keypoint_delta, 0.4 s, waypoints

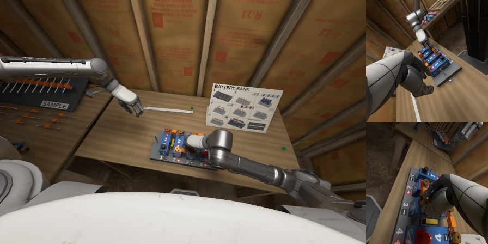R 47 634 249, 0 100 0, -87 0 48, 15, tips 16 34 134, 26 65 135, 6 66 135, -11 46 61. L -256 499 405, 1 100 0, -96 1 29, 28, tips 15 -28 134, 26 -72 135, 7 -73 135, -11 -44 71. Base. Head 5 55. Camera 761, 0 82 57, 100 0 0

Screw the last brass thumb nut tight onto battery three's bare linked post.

R499500501475501497527501502t504532486i497485494m499485493r500501500 L500500500495500501503500498t500500499i500500500m499500500r500500499 B500500500 E501500
